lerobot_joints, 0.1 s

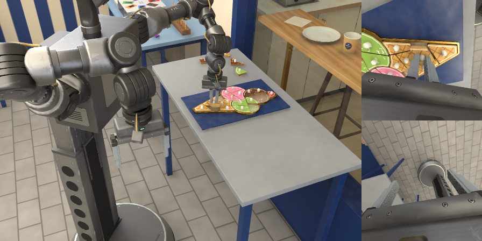R joints 158 45 -137 116 -80 42 -164, 410 -380 1285, 0 0 -100, -77 -64 0, 110. L joints 94 71 -122 123 -65 -14 -119, 351 442 915, 0 1 -100, -98 -20 0, 13. Torso joints 821. Base. Camera 778 -1008 1945, -30 73 -61, 93 36 -3
{"right_j1.pos": 158.1, "right_j2.pos": 44.5, "right_j3.pos": -136.8, "right_j4.pos": 116.1, "right_j5.pos": -79.7, "right_j6.pos": 42.1, "right_j7.pos": -163.6, "right_grip.pos": 100, "left_j1.pos": 94.3, "left_j2.pos": 70.5, "left_j3.pos": -122.2, "left_j4.pos": 123.3, "left_j5.pos": -65.3, "left_j6.pos": -14.1, "left_j7.pos": -119.3, "left_grip.pos": 11, "t1.pos": 820.6, "forward.pos": 0.0, "left.pos": 0.0, "turn_left.pos": 0.0}

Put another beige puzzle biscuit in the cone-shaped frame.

{"right_j1.pos": 158.0, "right_j2.pos": 44.5, "right_j3.pos": -136.8, "right_j4.pos": 116.1, "right_j5.pos": -79.7, "right_j6.pos": 42.1, "right_j7.pos": -163.7, "right_grip.pos": 100, "left_j1.pos": 93.8, "left_j2.pos": 70.3, "left_j3.pos": -122.3, "left_j4.pos": 122.9, "left_j5.pos": -64.8, "left_j6.pos": -14.3, "left_j7.pos": -119.5, "left_grip.pos": 10, "t1.pos": 820.6, "forward.pos": 0.2, "left.pos": 0.0, "turn_left.pos": 0.0}
